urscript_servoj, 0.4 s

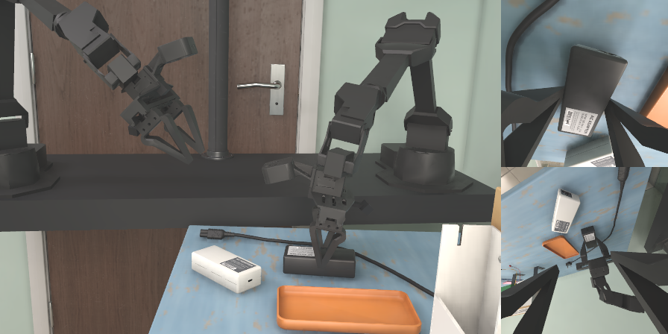R joints 39 14 97 41 38 -60, 420 -76 187, 19 68 -71, -96 29 1, 66. L joints 38 41 73 9 63 -71, 459 122 27, -4 -14 -99, 96 -27 0, 48. Camera 1208 -86 356, -96 12 -24, 12 99 2
servoj([0.6754, 0.2412, 1.6877, 0.7183, 0.6649, -1.0526]) # right
rq_move(0) # right
servoj([0.6672, 0.7121, 1.2671, 0.1490, 1.1064, -1.2450]) # left
rq_move(71) # left

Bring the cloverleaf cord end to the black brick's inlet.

servoj([0.6672, 0.7121, 1.2669, 0.1455, 1.1197, -1.2434]) # left
rq_move(2) # left
